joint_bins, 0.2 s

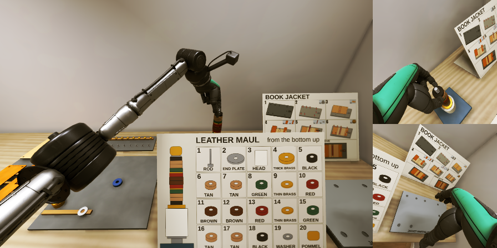R joints 89 110 -54 128 -92 79 -144, 379 -425 251, 0 0 -100, 97 -26 0, 96, tips 15 -12 123, 21 106 124, 4 106 125, -13 107 122, -28 104 102. L joints 91 4 -51 59 57 -78 34, 649 -75 243, -9 -28 -95, -96 28 1, 15, tips 15 -26 124, 15 -67 126, 6 -44 67, -10 -42 61, -22 -40 55. Torso joints 227. Base. Camera 159 6 463, 87 6 -49, 7 -100 -1

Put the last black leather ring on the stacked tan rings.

128 128 128 128 128 128 128 255 128 128 128 128 128 128 128 128 128 128 128 128 128 128 128 128 128 128 128 128 128 128 39 127 131 129 128 125 129 128 128 128 128 128 128 128 128 128 128 128 128 128
